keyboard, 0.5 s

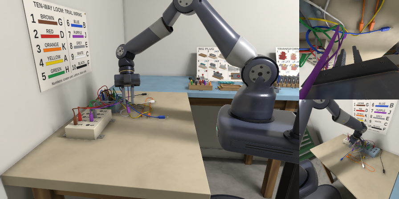R -94 270 774, 7 89 -45, 99 -1 14, 24. Base. Camera 349, 0 32 95, 100 1 0

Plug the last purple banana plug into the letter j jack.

> a1 f2 w3
